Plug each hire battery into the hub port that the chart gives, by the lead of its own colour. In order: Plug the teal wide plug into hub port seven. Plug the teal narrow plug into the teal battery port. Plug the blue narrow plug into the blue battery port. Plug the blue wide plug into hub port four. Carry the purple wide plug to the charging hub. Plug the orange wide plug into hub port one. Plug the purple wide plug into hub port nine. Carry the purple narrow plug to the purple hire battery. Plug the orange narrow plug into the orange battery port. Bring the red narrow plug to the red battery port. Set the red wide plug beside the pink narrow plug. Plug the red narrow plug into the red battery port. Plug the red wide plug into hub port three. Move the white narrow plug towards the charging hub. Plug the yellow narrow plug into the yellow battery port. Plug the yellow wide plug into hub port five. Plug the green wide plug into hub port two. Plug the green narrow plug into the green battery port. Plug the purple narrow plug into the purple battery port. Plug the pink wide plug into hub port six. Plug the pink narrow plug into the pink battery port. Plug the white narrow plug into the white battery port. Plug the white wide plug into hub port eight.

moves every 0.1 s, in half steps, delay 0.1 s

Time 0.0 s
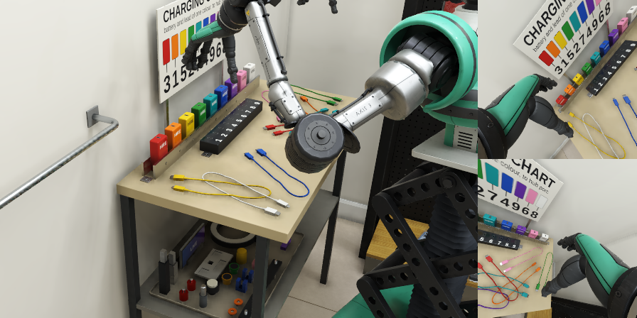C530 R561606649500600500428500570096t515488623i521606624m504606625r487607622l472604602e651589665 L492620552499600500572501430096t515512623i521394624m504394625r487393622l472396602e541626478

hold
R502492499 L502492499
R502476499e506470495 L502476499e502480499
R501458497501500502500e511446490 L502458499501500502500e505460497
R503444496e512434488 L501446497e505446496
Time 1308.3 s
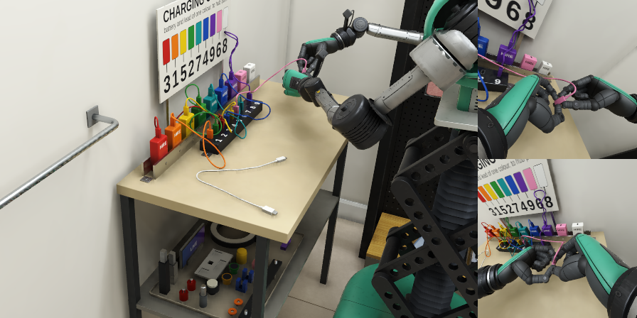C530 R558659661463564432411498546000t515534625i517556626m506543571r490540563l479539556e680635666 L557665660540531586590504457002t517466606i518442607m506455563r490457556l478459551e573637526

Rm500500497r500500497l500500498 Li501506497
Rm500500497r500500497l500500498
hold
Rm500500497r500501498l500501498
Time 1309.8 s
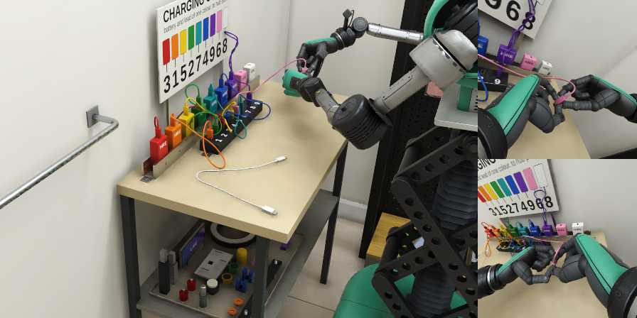C530 R558659661463564432411498546006t515532624i516561625m506544569r490540563l479539557e680635666 L557665660540531586590504457002t518466606i518442608m506455563r490457556l478459551e573637526

Rt500495500i499502500m500500502r500500502l500500501
Rm500500502
Lt500496498i501505497
Rt500500501
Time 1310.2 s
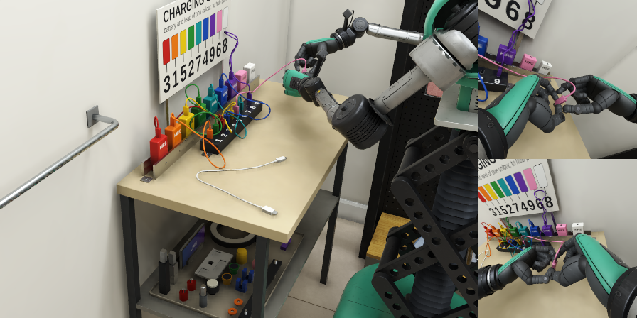C530 R558659661463564432411498546017t515524624i515567625m506544573r490540566l478539559e680635666 L557665660540531586590504457003t518467607i519443608m506455563r490457556l478459551e573637526

Rt500501501m500500501
Rt500503500
hold
Rt500503499
hold
Rt500502500
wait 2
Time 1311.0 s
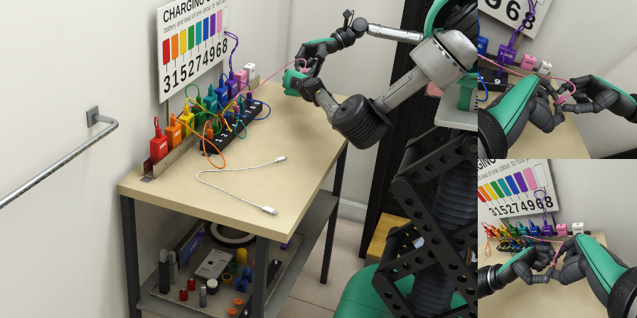C530 R558659661463564432411498546014t515527624i515567625m506544574r490540566l478539559e680635666 L557665660540531586590504457003t518467606i519443608m506455563r490457556l478459551e573637526

hold
hold
hold
hold
hold
hold
hold
hold
hold
Rt500500499
hold
hold
hold
Rt500500501
hold
hold
hold
Rt500499500
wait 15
Rt500501500
hold
hold
hold
hold
hold
hold
hold
hold
hold
hold
Rt500500499
hold
hold
hold
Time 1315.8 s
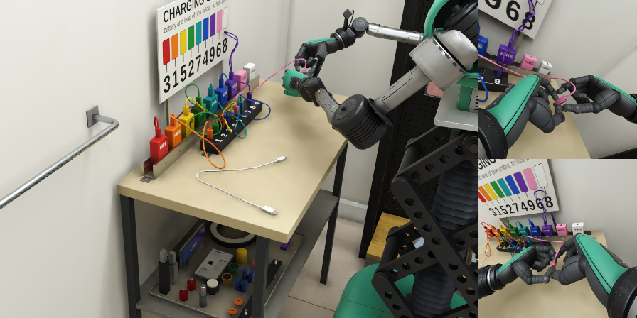C530 R558659661463564432411498546014t515527624i515567625m506544574r490540566l478539559e680635666 L557665660540531586590504457003t518467606i519443608m506455563r490457556l478459551e573637526

Rt500500501
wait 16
Rt500499499
hold
hold
hold
Rt500501501
hold
hold
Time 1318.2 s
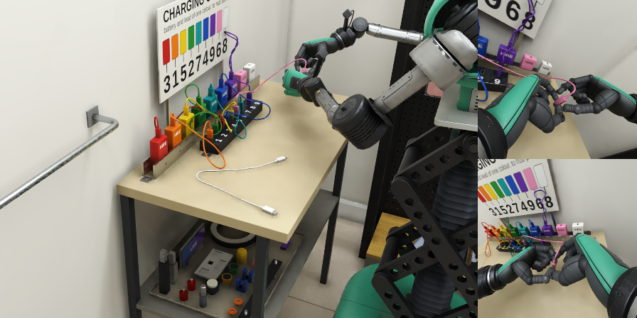C530 R558659661463564432411498546015t515526624i515567625m506544574r490540566l478539559e680635666 L557665660540531586590504457003t518467606i519443608m506455563r490457556l478459551e573637526

hold
hold
hold
hold
hold
hold
hold
Rt500500499
hold
hold
hold
Rt500500501
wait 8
Rt500500499
hold
hold
hold
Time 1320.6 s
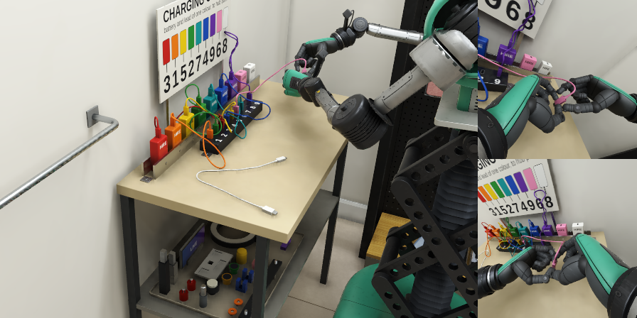C530 R558659661463564432411498546014t515527624i515567625m506544574r490540566l478539559e680635666 L557665660540531586590504457003t518467606i519443608m506455563r490457556l478459551e573637526

hold
Rt500500501
hold
hold
hold
hold
hold
hold
hold
hold
Rt500500499
hold
hold
hold
hold
Rt500500501
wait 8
Rt500500499
hold
hold
hold
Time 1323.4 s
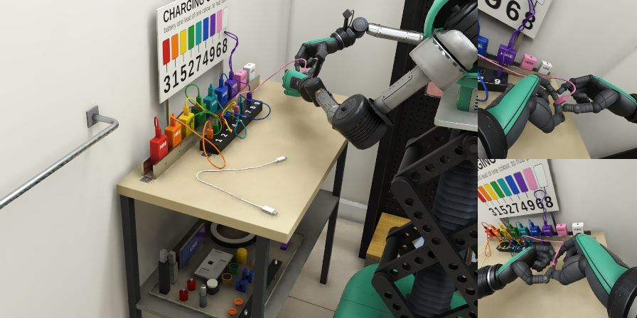C530 R558659661463564432411498546014t515527624i515567625m506544574r490540566l478539559e680635666 L557665660540531586590504457003t518467606i519443608m506455563r490457556l478459551e573637526

hold
Rt500500501
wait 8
Rt500500499
hold
hold
hold
hold
Rt500500501
hold
hold
hold
hold
hold
hold
hold
Rt500500499
hold
hold
hold
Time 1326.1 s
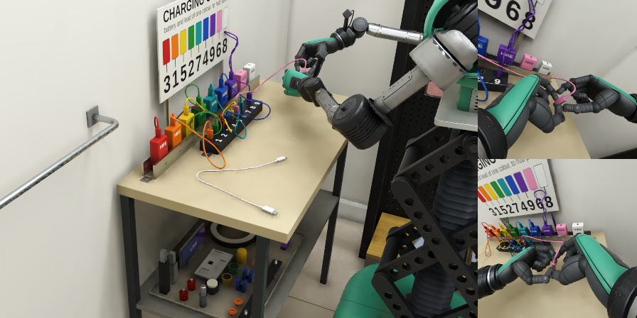C530 R558659661463564432411498546014t515527624i515567625m506544574r490540566l478539559e680635666 L557665660540531586590504457003t518467606i519443608m506455563r490457556l478459551e573637526

hold
Rt500500501
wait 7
Rt500500499
hold
hold
R500498500
R501496497
Rt500500501
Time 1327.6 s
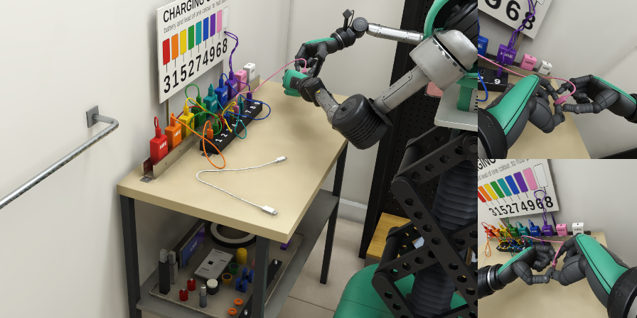C530 R558659661463564432411498546014t515527624i515567625m506544574r490540566l478539559e680635666 L557665660540531586590504457003t518467606i519443608m506455563r490457556l478459551e573637526

hold
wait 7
Rt500503500i500498500
Rt500506500i500495500
Rt500506500i500495500
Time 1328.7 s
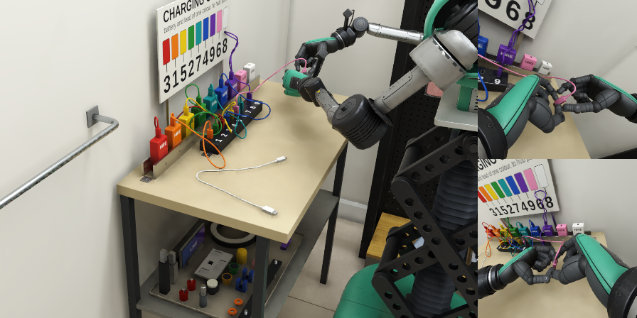C530 R558659661463564432411498546012t515528625i515566626m506544574r490540566l478539559e681635666 L557665660540531586590504457003t518467606i519443608m506455563r490457556l478459551e573637526

Rt500506500i500494500
Rt500506500i500494500
Rt500507499i501494500
Rt500507499i501494500
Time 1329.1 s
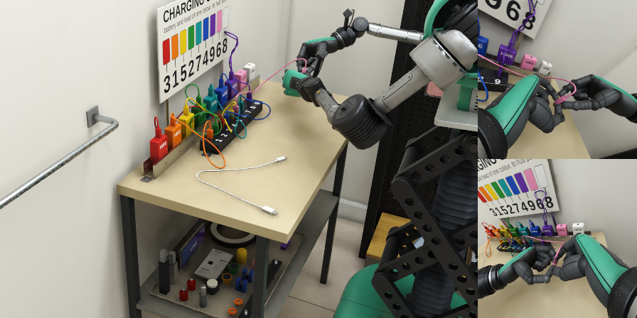C530 R559659661463564432411498546004t515533625i516560626m506544574r490540566l478539559e681635666 L557665660540531586590504457002t517466606i519442608m506455563r490457556l478459551e573637526

Rt501509498i501492498r500500499
Rt502518494i503484494m500500497r500500497l500500498
Rt502526490i504476490l501500497
Ri504476490m500500497r500500497
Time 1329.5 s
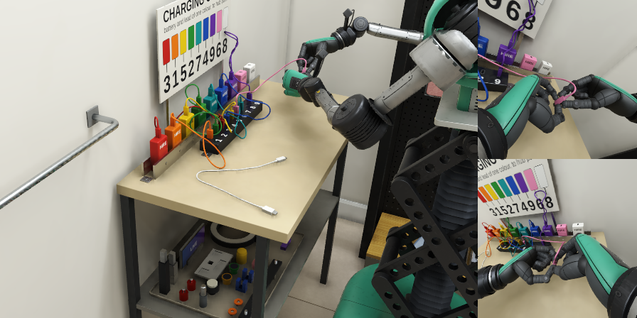C530 R559659661463564432411498546001t515535625i516558626m506544572r490540564l478539558e681635666 L557665660540531586590504457002t517466606i519442608m506455563r490457556l478459551e573637526

Rm500500497r500500497l501501497
Rt502525490m500500497
Rm500500497r500500497l500501498
Rm500500497r500501497l500500498
hold
Rm500500497r500501497l500501498
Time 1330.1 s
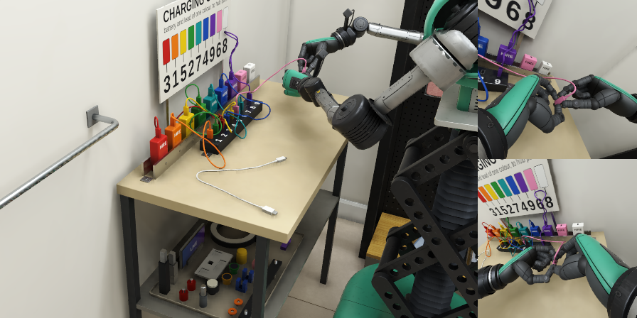C530 R559659661463564432411498546000t515536625i517557626m506544567r490541559l479540553e681635666 L557665660540531586590504457002t517466606i519442607m506455563r490457556l478459551e573637526

hold
hold
Rm500501498r500501499l500501499
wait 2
Lt501497499i501503499
Lt500499500i500501500
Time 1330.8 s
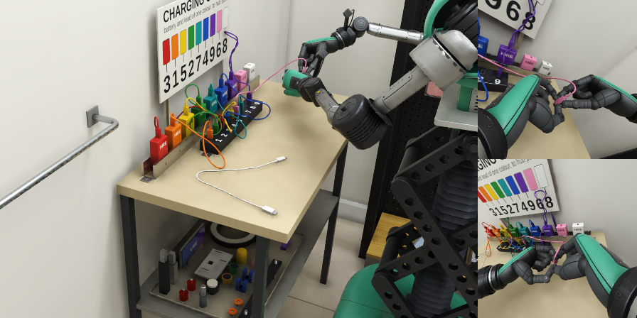C530 R559659661463564432411498546001t515536625i517557626m506545563r490542557l478542551e681635666 L557665660540531586590504457002t517466606i519442607m506455563r490457556l478459551e573637526

Lt500501500i500499500
Lt500502500i500499500
Lt501503500i500498500
Lt500503500i499498499
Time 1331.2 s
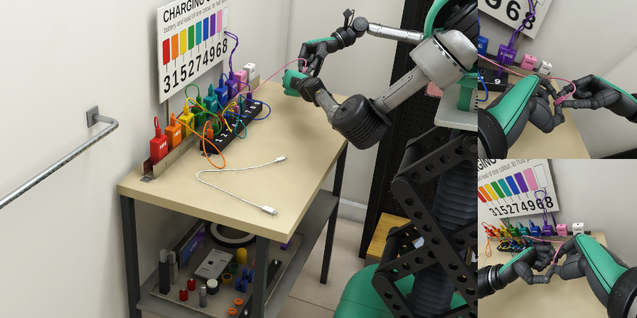C530 R559659661463564432411498546000t513536625i518558626m506545563r490542557l478542551e681635666 L557665660540531586590504457005t517468606i519441608m506455563r490457556l478459551e573637526

Lt500508501i499492499m500501503r500502502l500501501
Lt500508501i499491500m500501506r500501503l500501503
Lt500505499i499494500m500500507r500502507l501503504
Lt500499499m500500506l501501505
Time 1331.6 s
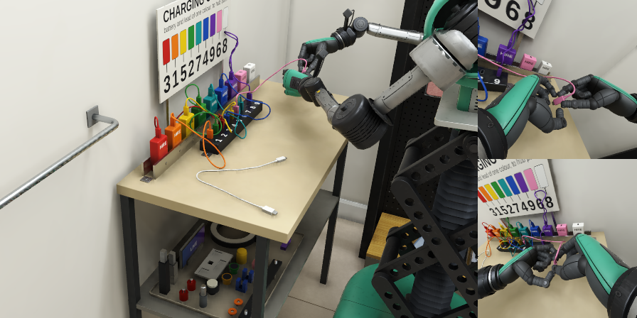C530 R558659661463564432411498546000t511537624i518558626m506545563r490542557l478542551e681635666 L557665660540531586590504457017t517476607i517432607m506456567r490458558l478460553e573637527

Li500501500m500500505r500501502
Lm500501504r500500502l500500502
Lt500499500r500500502l500500502
Lm500500501
L499500498r500500502l500500502
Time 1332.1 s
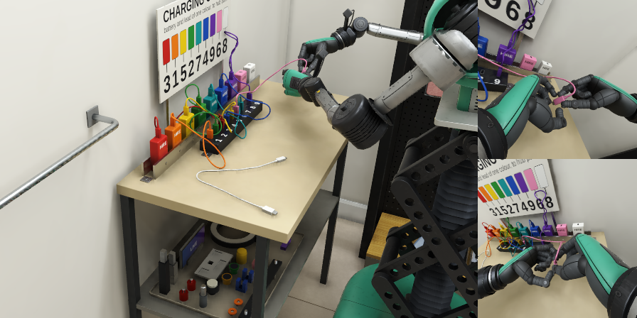C530 R558659661463564432411498546000t510537624i518558626m506545563r490542557l478542551e681635666 L557665660540531586590504457014t517474606i517432607m506457574r490459564l479461558e573637526

L498502490
L494502481
L491504469
L490506463
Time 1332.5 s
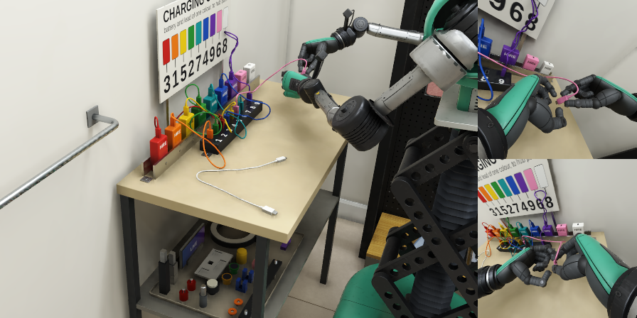C530 R558659661463564432411498546000t510537624i518558626m506545563r490542557l478542551e681635666 L556665658540531586590504457014t517474606i517432607m506457574r490459566l478461559e573637525

L490506456
L491502454
L495496448
L497492447
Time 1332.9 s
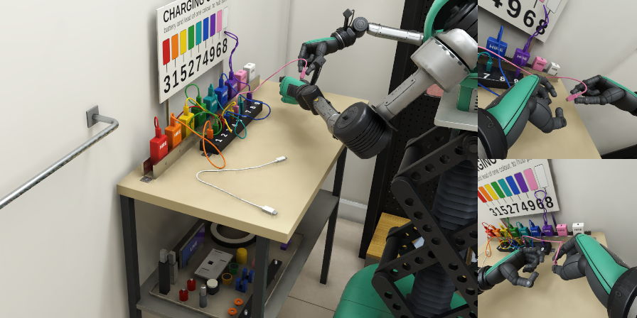C530 R558659661463564432411498546000t510537624i518558626m506545563r490542557l478542551e681635666 L554666650540531586590504457014t517474606i517432607m506457574r490459566l478461559e572638516

L496492456
L499494472
L499496487
hold
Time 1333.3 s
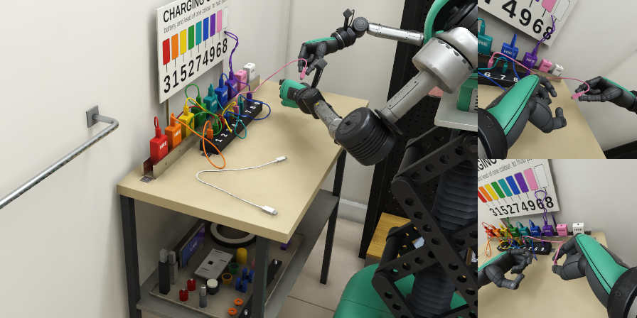C530 R558659661463564432411498546000t510537624i518558626m506545563r490542557l478542551e681635666 L553665640540531586590504457014t517474606i517432607m506457574r490459566l478461559e572636507

hold
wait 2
Rt506522492i502478490r500501499
Rt506519493i501480492
Rt506518494i501482493
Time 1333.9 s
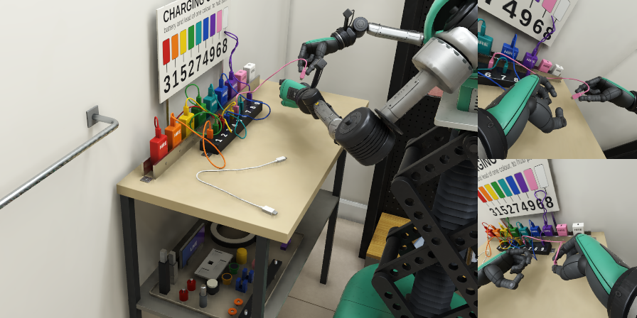C530 R558659661463564432411498546000t510537624i518558626m506545563r490543556l478542551e681635666 L553665640540531586590504457014t517474606i517432607m506457574r490459566l478461559e572636507

Rt506517495i503484494
Rt506516495i503484494
Rt505515496i503485495
Ri502486495
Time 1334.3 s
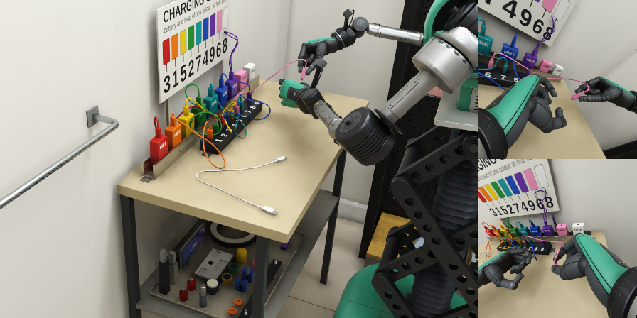C530 R558659661463564432411498546001t512536625i516558626m506545563r490543556l478542551e681635666 L553665640540531586590504457014t517474606i517432607m506457574r490459566l478461559e572636507

Rt504515496
hold
hold
hold
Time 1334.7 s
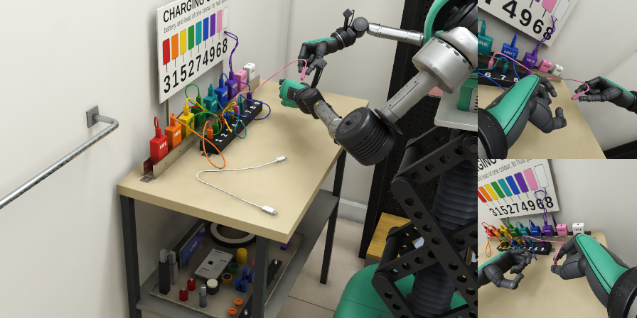C530 R558659661463564432411498546001t513536625i516558626m506545563r490543556l478542551e681635666 L553665640540531586590504457014t517474606i517432607m506457574r490459566l478461559e572636507

R494490501502500499500
R487480501505502498500
R478466501508504494500
R470456502509506492500
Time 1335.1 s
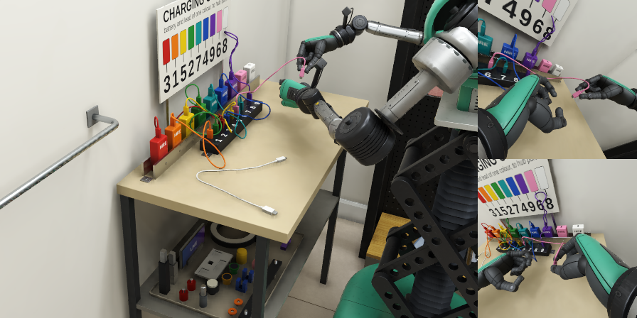C530 R557657661463565434412498547001t513536625i516558626m506545563r490543556l478542551e679635667 L553665640540531586590504457014t517474606i517432607m506457574r490459566l478461559e572636507

R464446503509506492500
R461444502511506491500
R458450503511506491500
R453458507510506493500
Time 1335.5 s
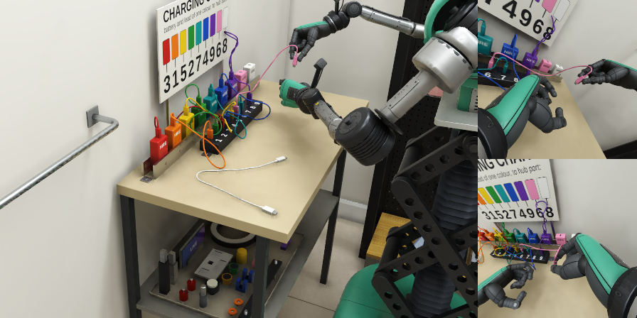C530 R550647662465572440413500550001t513536625i516558626m506545563r490543556l478542551e671632671 L553665640540531586590504457014t517474606i517432607m506457574r490459566l478461559e572636507

R446474511508506494500
R440486513508504494500
R437494515508504494500
R436498517507504495500
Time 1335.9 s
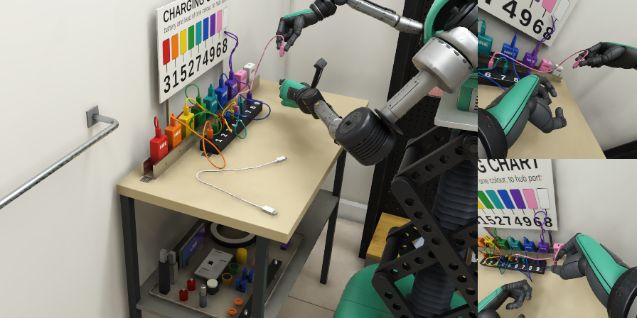C530 R539642664467577446415501553001t513536625i516558626m506545563r490543556l478542551e657630673 L553665640540531586590504457014t517474606i517432607m506457574r490459566l478461559e572636507

R437500516507504495500
R443498514507504497500
R458498509505504498500
R475498507504504498500
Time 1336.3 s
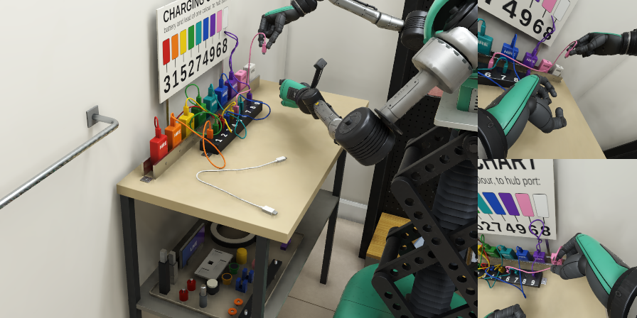C530 R526642668469581451417502556001t513536625i516558626m506545563r490543556l478542551e642628671 L553665640540531586590504457014t517474606i517432607m506457574r490459566l478461559e572636507

R488498503
R496498502
hold
hold
